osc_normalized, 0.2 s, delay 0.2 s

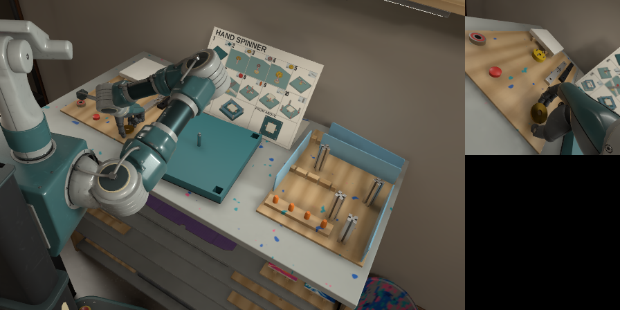R 500 27 874, 0 0 -100, 100 -7 0, 45, tips 15 16 124, 23 75 125, 7 76 125, -10 40 66, -22 39 60. Base. Camera -406 -443 1708, 72 9 -68, 20 -98 9

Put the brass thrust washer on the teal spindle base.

[0.000, 0.000, 0.000, 0.000, 0.000, 0.000, 0.53, 0.000, 0.011, 0.000, 0.000, -0.019, 0.000, 0.000, -0.021, 0.000, 0.000, 0.000, 0.000, 0.000, 0.000, 0.000, 0.000, 0.000, 0.000]
